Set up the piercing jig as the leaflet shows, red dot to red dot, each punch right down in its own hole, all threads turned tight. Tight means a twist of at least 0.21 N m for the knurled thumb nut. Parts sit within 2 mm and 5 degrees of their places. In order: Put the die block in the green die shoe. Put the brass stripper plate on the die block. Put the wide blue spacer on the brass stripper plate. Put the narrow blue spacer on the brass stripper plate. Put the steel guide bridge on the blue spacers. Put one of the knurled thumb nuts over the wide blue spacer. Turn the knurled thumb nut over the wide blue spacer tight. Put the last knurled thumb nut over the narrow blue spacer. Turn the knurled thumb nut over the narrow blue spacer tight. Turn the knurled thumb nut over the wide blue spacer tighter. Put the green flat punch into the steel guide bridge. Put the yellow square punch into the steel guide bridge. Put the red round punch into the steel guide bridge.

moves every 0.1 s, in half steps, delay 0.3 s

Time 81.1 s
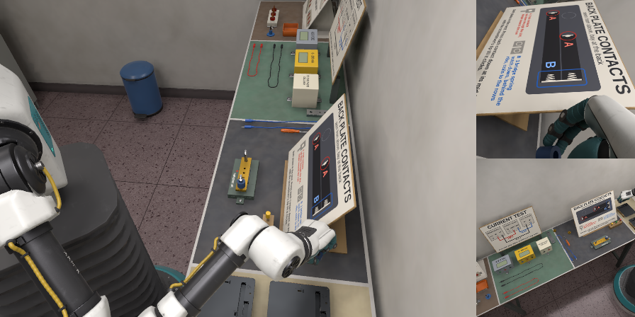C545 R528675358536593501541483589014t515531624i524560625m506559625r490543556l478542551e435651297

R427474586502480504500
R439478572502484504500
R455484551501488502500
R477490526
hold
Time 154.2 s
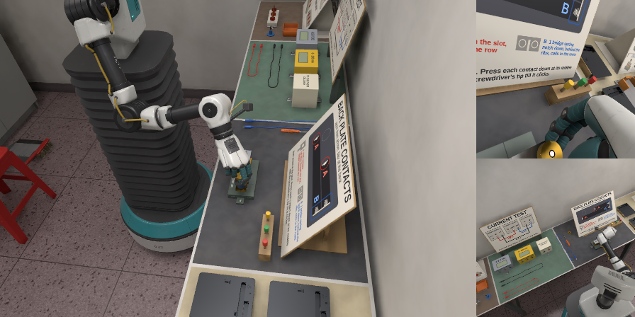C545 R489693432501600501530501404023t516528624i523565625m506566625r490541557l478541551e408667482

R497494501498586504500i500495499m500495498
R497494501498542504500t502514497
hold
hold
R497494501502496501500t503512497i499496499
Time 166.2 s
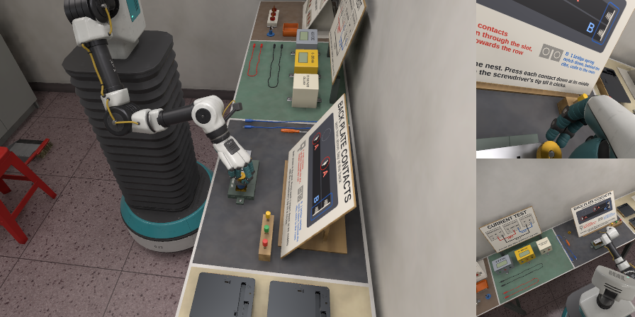C545 R489693432500600500570500429031t515524624i524570625m506570625r490541562l478540556e397665473

R499498497r500500502
R500498500l500499501
Rr500500501l501499502
hold
hold
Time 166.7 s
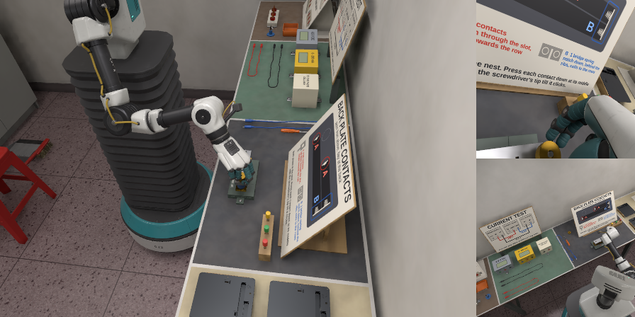C545 R489694431500600501570500429031t515524624i524570625m506570625r490540565l478540558e397665473

R500496504500506500500t500505500i500495500m500495500
R500496504500518500500
R501496503500554500500t500502500i500498500m500499500
R501496503499590502500t501506498i500499499m500500499r500500499l500500499
R501498503499608502500t502513496i499497498m500497498r500500497l500500497
R501496503499614502500t503517495i499493498m500494497
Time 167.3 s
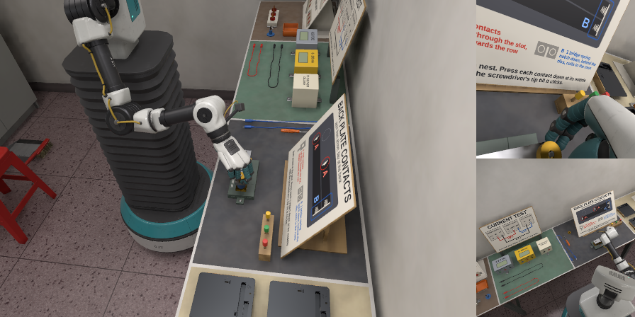C545 R489694431500600501556501417026t514525625i524566625m506566625r490540566l479539560e401666477

R502496501499616502500t504521494i499491498m500492497r500500497l501500497
R500494500497608501500t505522493i499489497m500492497r500500497l501501498
R500494500497568501500t506522493l501501498
R500494500499526502500i498489497m500491497r500500497l500500498
Rt507520494i498490497m499492498l500500498
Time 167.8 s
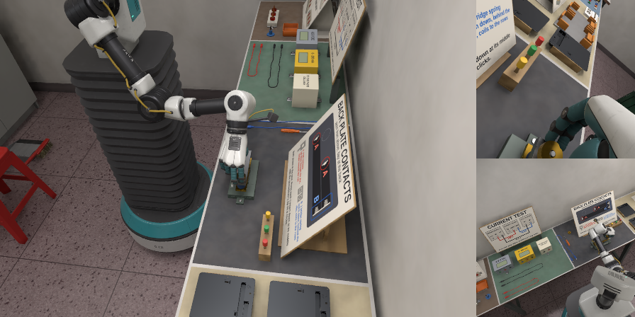C545 R489694432500600501462501408020t512529623i524565625m506564623r491540562l479540556e426660488

Rt507518495i498491498m499493498r500500497l500500498
Rt505513497i499494499m500496499
Rt501505499i500498499m501499499r500500501l500500501
R500496500498500499500t499499500i500501500m501501500
Rt499497500i500503500m500503500
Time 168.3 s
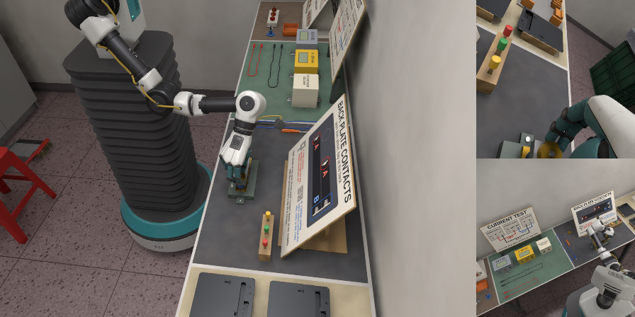C545 R489694432500600501451501413021t513529624i523565625m506563624r491540558l479540553e429657488

Rt500496500i500505500m500505500
Rt502492500i500508500m500509500r500500502l500500502
R497496501i500506500r499501504l500500503
Rt502496500m500505501
Rr500501503
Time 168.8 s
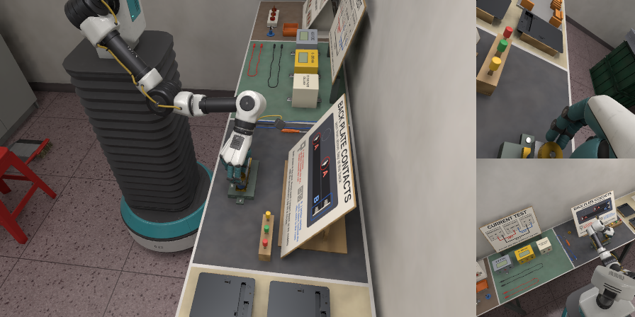C545 R489694432500600500451500413032t512523624i523571625m506570624r491540560l479540555e429657488

Rr500500502l500500502
R499496502r500500502
hold
Rl500499501
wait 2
Rl501500500
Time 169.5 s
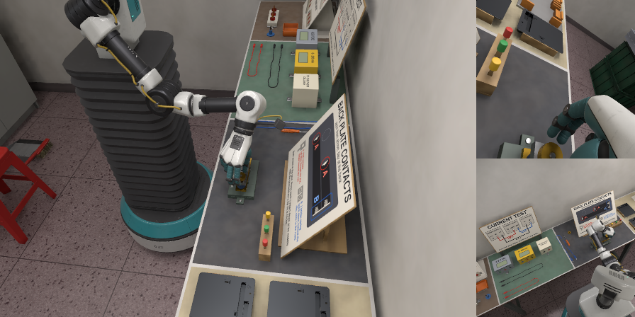C545 R489694432500600500451500413040t514519624i523574625m506575625r490540566l479539559e429657488

R498496504
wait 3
R498474504500498500500t501498500i500502500m500502500
R499454506498492499500
R502448513494478499500
R504460522490462501500
R507472529486450501500
R508480532484442500500
R507486533485438499500
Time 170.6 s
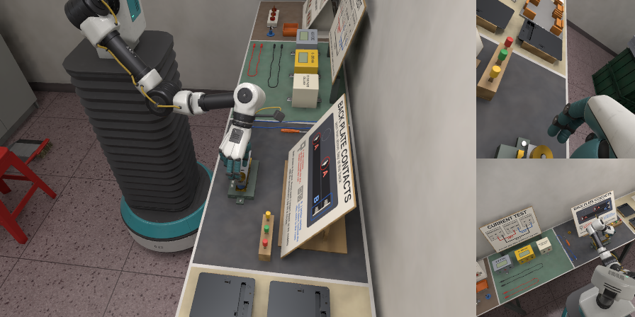C545 R490686433500600498461498408044t515518624i523576625m506576625r490540566l479539559e427660490

R505486532486438497500
R505486532485438494500
R505486532485438494500
R505488532486438492500
R504486530487438491500
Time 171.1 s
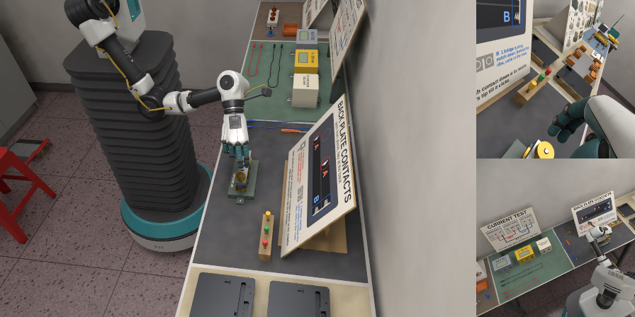C545 R492682440506599485514485402044t515518624i523576625m506577625r490540566l479539559e413669496

R504486530488438489500
R505486528490442490500
R504490522493454492500
R502492517495466493500
R501496510497482496500
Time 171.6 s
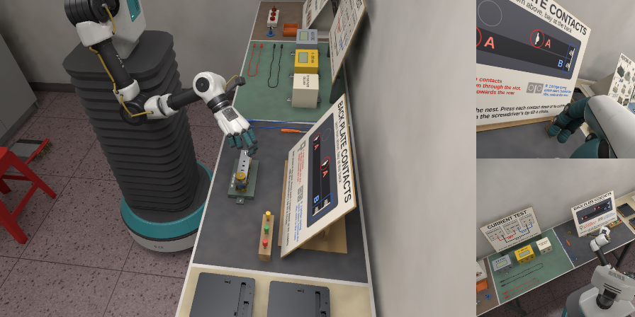C545 R494679448523595481562470427044t515518624i523576625m506577625r490540566l479539559e396674494

hold
hold
hold
hold
hold
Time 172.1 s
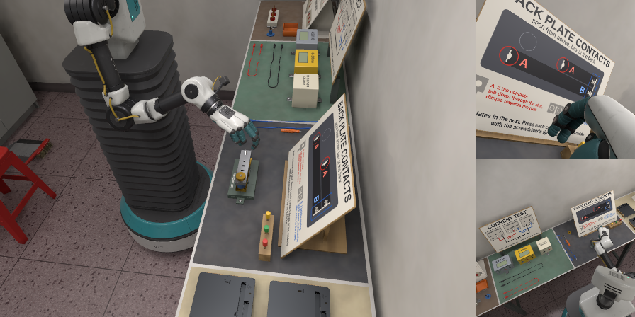C545 R495678451530594483574466442044t515518624i523576625m506577625r490540566l479539559e391673491

hold
R502498501
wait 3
B502502505
B509508519
B516516534
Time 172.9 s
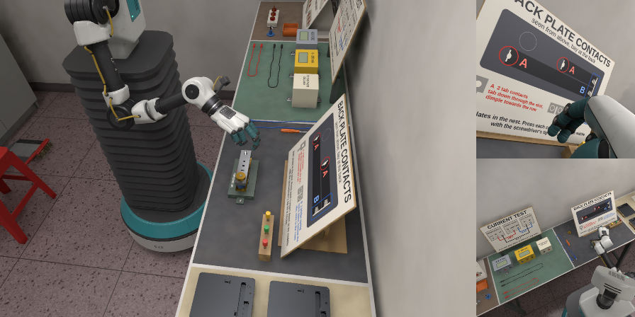C545 R495678450530594483574466442044t515518624i523576625m506577625r490540566l479539559e392673491

B519519541
B517517537
B511510522
hold
hold
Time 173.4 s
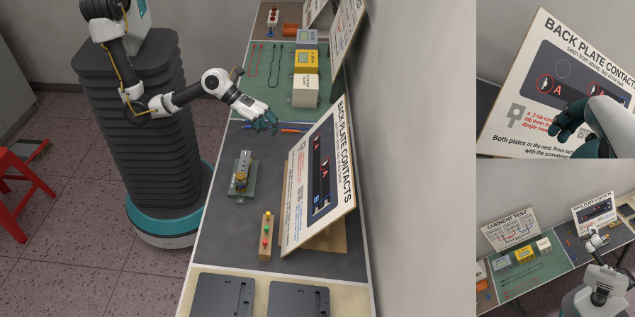C545 R516678470532594486580466450044t515518624i523576625m506577625r490540566l479539559e408674499

hold
hold
hold
hold
hold
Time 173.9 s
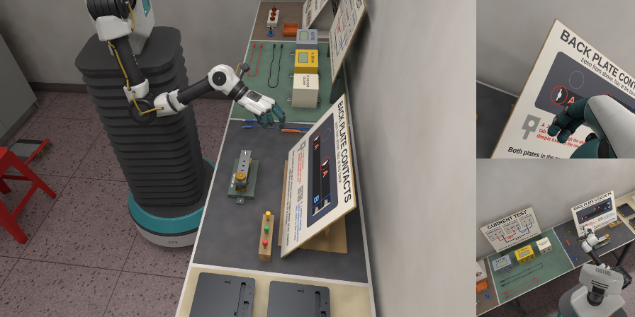C545 R516678471532594487580466451044t515518624i523576625m506577625r490540566l479539559e409673498

hold
hold
hold
R515506520496498512500
R533518540493494524500
